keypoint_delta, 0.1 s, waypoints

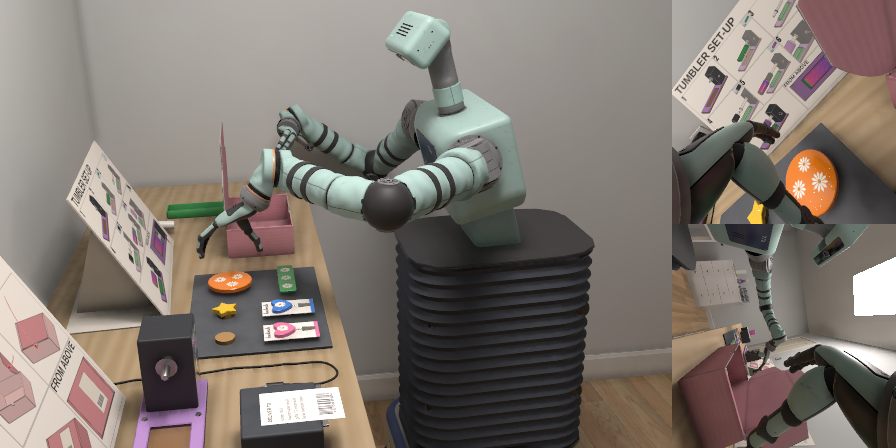R -166 543 1929, -42 60 -68, 29 -62 -73, 81, tips 13 -10 103, 18 89 104, 3 90 105. L -232 609 1448, -2 100 0, 98 2 19, 81, tips 13 19 99, 18 -98 99, 4 -99 100. Base. Camera 690, -1 36 93, 100 3 0

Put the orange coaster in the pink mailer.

R499499500503502500502502500t500500500i500500500m500500500 L492534492506497498505502501t500500500i500500500m500500500 B500499500
